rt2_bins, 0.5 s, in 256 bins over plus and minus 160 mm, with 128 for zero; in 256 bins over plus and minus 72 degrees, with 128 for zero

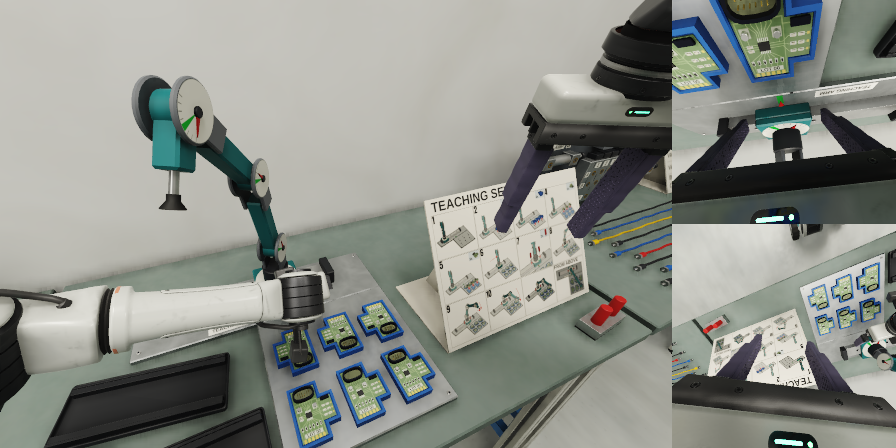R 383 -347 327, 19 -8 -98, 39 92 0, 78. L 613 -21 50, 71 9 -70, -13 99 0, 128. Base. Head -15 34. Camera 156 -22 526, 81 -21 -55, -26 -97 0

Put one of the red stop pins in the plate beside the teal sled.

0 127 62 89 131 123 152 189 100 147 161 128 128 128 0 128 128 128 128 128
